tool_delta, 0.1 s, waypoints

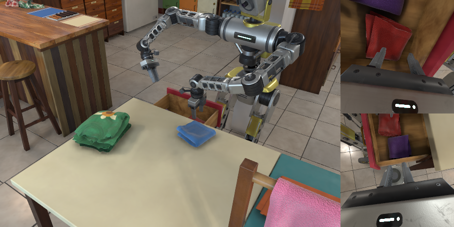R -79 775 1482, 34 80 -49, -54 -26 -80, 26. L 154 891 1318, 9 99 12, 59 -14 79, 60. Base. Camera 1659, 0 56 83, 100 -1 0

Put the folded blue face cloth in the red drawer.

R500501499500500500500 L488493447507500505500 B500500500
